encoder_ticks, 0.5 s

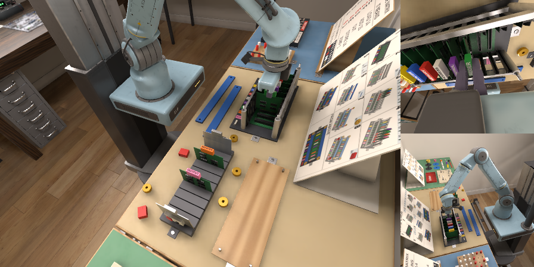R joints 22 31 33 111 -37 51 11, 526 17 100, 1 0 -100, -1 -100 0, 8. Torso joints 459. Base. Camera 629 -546 567, -37 53 -76, 88 46 -11
2302,2404,2419,3314,1627,2628,2173,8,459,0,0,2048

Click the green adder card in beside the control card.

2302,2404,2420,3312,1628,2631,2171,23,460,0,0,2048
